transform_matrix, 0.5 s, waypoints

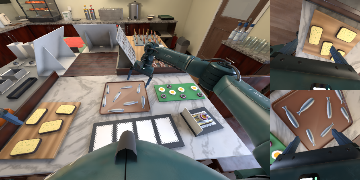R 567 -50 80, -13 35 -93, 35 89 29, 110. L 252 434 116, 1 0 -100, 100 8 1, 110. Base. Camera 110 -5 469, 70 -5 -71, -7 -100 0
right matrix: -0.927 0.351 -0.133 0.567 0.286 0.890 0.355 -0.050 0.243 0.291 -0.926 0.080; gripper: 0.110
left matrix: -0.076 0.997 0.012 0.252 0.997 0.076 -0.004 0.434 -0.005 0.011 -1.000 0.116; gripper: 0.110
base: 0.000 0.000 0.000

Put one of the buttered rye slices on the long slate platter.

right matrix: -0.979 0.203 0.002 0.597 0.203 0.979 -0.003 -0.061 -0.002 -0.003 -1.000 0.111
left matrix: -0.076 0.997 0.012 0.252 0.997 0.076 -0.005 0.434 -0.006 0.011 -1.000 0.116
